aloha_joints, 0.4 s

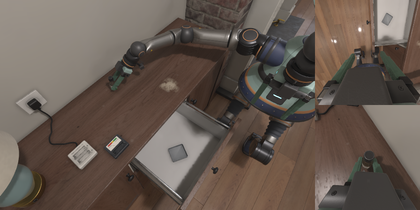R joints 70 74 -57 66 -115 60 -160, 551 -660 256, 60 -33 -73, -49 -87 0, 31. L joints 141 -6 -113 53 146 -102 54, 409 -35 464, 0 0 -100, 0 -100 0, 80. Torso joints 145. Camera 842 -100 932, -41 -38 -83, -63 78 -4
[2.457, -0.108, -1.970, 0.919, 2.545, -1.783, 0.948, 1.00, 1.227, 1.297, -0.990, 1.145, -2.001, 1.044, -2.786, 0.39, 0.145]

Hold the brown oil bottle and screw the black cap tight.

[2.457, -0.106, -1.971, 0.927, 2.544, -1.777, 0.950, 1.00, 1.349, 1.315, -1.172, 1.146, -1.950, 1.004, -2.767, 0.00, 0.147]
